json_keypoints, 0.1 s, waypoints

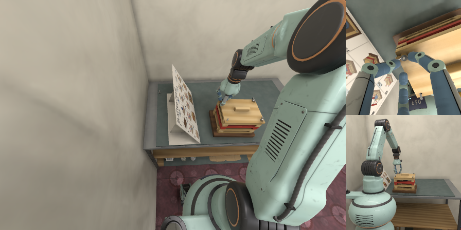R 470 -98 196, 1 0 -100, -82 -58 -1, 26, tips 0 -15 146, 26 3 150, -20 12 146. Base. Camera 38 206 737, 54 -3 -84, -5 -100 0
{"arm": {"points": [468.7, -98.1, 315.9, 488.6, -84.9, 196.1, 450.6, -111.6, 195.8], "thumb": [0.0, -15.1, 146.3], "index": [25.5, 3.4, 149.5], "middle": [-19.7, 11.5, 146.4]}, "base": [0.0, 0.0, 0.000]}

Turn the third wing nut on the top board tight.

{"arm": {"points": [470.9, -95.3, 313.9, 486.0, -89.7, 193.9, 456.6, -101.6, 193.9], "thumb": [0.0, -23.7, 150.1], "index": [0.0, 9.4, 142.4], "middle": [-19.5, 11.5, 146.4]}, "base": [-0.1, 0.1, 0.000]}
